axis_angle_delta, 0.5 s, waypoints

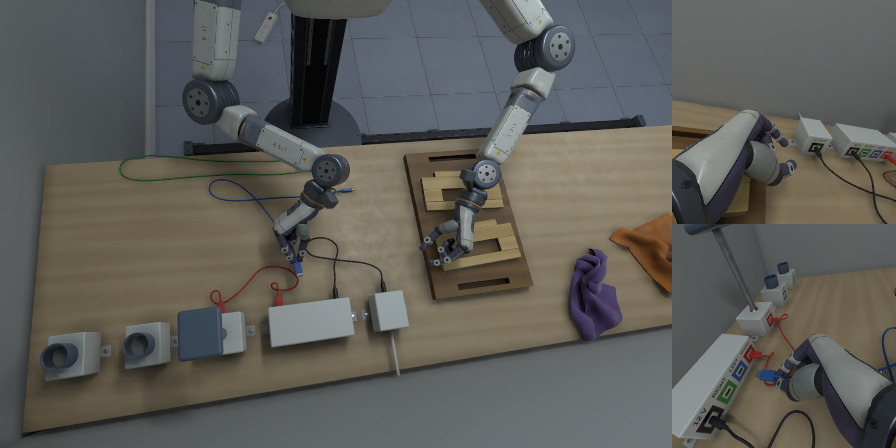R 653 -153 61, 73 7 -68, 2 -100 -8, 0, tips 15 38 124, 17 54 126, 6 44 64, -10 43 57, -22 42 52. L 685 162 87, 31 -77 -55, -95 -24 -19, 12, tips 14 -28 124, 15 -66 125, 6 -44 74, -10 -40 66, -22 -39 60. Base. Camera 826 -188 907, -28 16 -95, 14 98 13

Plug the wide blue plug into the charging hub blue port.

right position: 4.8 -0.1 -2.7; rotation: -0.46 -0.20 -0.86 8.8; thumb: 0.1 0.8 -0.3; index: 0.1 -0.9 -0.3; middle: 0.0 0.0 0.0; ring: 0.0 0.0 0.0; little: 0.0 0.0 0.0
left position: 0.2 0.3 -0.1; rotation: -0.05 0.79 0.62 0.6; thumb: 0.0 0.0 0.0; index: 0.0 0.0 0.0; middle: 0.0 0.0 0.0; ring: 0.0 0.0 -0.1; little: 0.1 0.0 -0.1
base: 0.0 0.0 0.0
